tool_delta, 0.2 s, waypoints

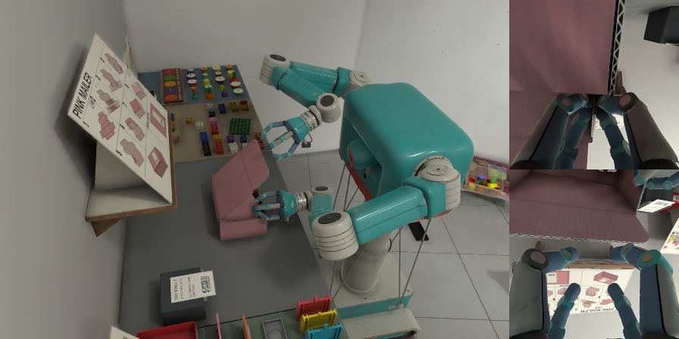R 49 661 902, -84 41 -36, 5 -61 -79, 50, tips 0 -32 123, 32 0 123, 0 32 123, -32 0 123. L 5 820 799, -99 1 -17, 13 73 -67, 2, tips 0 8 123, 6 0 122, 0 -7 123, -7 0 123. Base. Camera 1721, 0 64 77, 100 0 0

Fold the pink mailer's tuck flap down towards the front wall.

R489535525493497499499t500500500i500500500m500499500r500500500 L500500501500500500498t499482488i474501480m497525481r530501474 B500500500
